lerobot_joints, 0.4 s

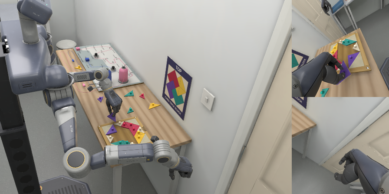R joints 87 69 -79 70 80 -58 -23, 476 -559 143, 0 0 -100, 100 0 0, 18, tips 15 24 125, 15 70 126, 7 43 74, -10 40 66, -22 39 60. L joints 41 26 -73 103 44 -77 -28, 396 9 74, -1 1 -100, -35 94 1, 1, tips 15 -34 124, 16 -57 125, 6 -44 66, -10 -41 60, -22 -41 54. Torso joints 660. Base. Camera -54 -1153 1094, 40 71 -58, 89 -44 8
{"right_j1.pos": 87.4, "right_j2.pos": 68.9, "right_j3.pos": -78.7, "right_j4.pos": 70.4, "right_j5.pos": 79.9, "right_j6.pos": -58.4, "right_j7.pos": -23.2, "right_grip.pos": 19, "right_thumb_x.pos": 14.8, "right_thumb_y.pos": 23.7, "right_thumb_z.pos": 124.6, "right_index_x.pos": 14.8, "right_index_y.pos": 69.9, "right_index_z.pos": 125.6, "right_middle_x.pos": 6.7, "right_middle_y.pos": 43.2, "right_middle_z.pos": 74.4, "right_ring_x.pos": -10.1, "right_ring_y.pos": 40.3, "right_ring_z.pos": 65.8, "right_little_x.pos": -21.7, "right_little_y.pos": 39.1, "right_little_z.pos": 59.8, "left_j1.pos": 40.6, "left_j2.pos": 25.7, "left_j3.pos": -73.3, "left_j4.pos": 103.1, "left_j5.pos": 43.6, "left_j6.pos": -76.8, "left_j7.pos": -28.3, "left_grip.pos": 1, "left_thumb_x.pos": 15.0, "left_thumb_y.pos": -34.5, "left_thumb_z.pos": 124.2, "left_index_x.pos": 16.3, "left_index_y.pos": -57.2, "left_index_z.pos": 125.5, "left_middle_x.pos": 6.5, "left_middle_y.pos": -43.6, "left_middle_z.pos": 66.5, "left_ring_x.pos": -10.2, "left_ring_y.pos": -40.8, "left_ring_z.pos": 59.5, "left_little_x.pos": -21.6, "left_little_y.pos": -40.6, "left_little_z.pos": 53.6, "t1.pos": 660.2, "forward.pos": 0.0, "left.pos": 0.0, "turn_left.pos": 0.0}

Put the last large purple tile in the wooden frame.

{"right_j1.pos": 87.4, "right_j2.pos": 68.9, "right_j3.pos": -78.7, "right_j4.pos": 70.5, "right_j5.pos": 79.9, "right_j6.pos": -58.4, "right_j7.pos": -23.2, "right_grip.pos": 18, "right_thumb_x.pos": 14.9, "right_thumb_y.pos": 23.7, "right_thumb_z.pos": 124.6, "right_index_x.pos": 14.7, "right_index_y.pos": 69.7, "right_index_z.pos": 125.6, "right_middle_x.pos": 6.6, "right_middle_y.pos": 43.1, "right_middle_z.pos": 74.5, "right_ring_x.pos": -10.1, "right_ring_y.pos": 40.3, "right_ring_z.pos": 65.4, "right_little_x.pos": -21.1, "right_little_y.pos": 38.9, "right_little_z.pos": 59.1, "left_j1.pos": 27.9, "left_j2.pos": 26.2, "left_j3.pos": -68.8, "left_j4.pos": 100.9, "left_j5.pos": 28.7, "left_j6.pos": -72.2, "left_j7.pos": -4.8, "left_grip.pos": 0, "left_thumb_x.pos": 16.1, "left_thumb_y.pos": -40.6, "left_thumb_z.pos": 123.1, "left_index_x.pos": 17.0, "left_index_y.pos": -51.8, "left_index_z.pos": 123.9, "left_middle_x.pos": 6.4, "left_middle_y.pos": -43.5, "left_middle_z.pos": 66.2, "left_ring_x.pos": -10.4, "left_ring_y.pos": -40.9, "left_ring_z.pos": 59.4, "left_little_x.pos": -21.1, "left_little_y.pos": -40.6, "left_little_z.pos": 53.4, "t1.pos": 660.2, "forward.pos": -0.3, "left.pos": 0.2, "turn_left.pos": 0.0}
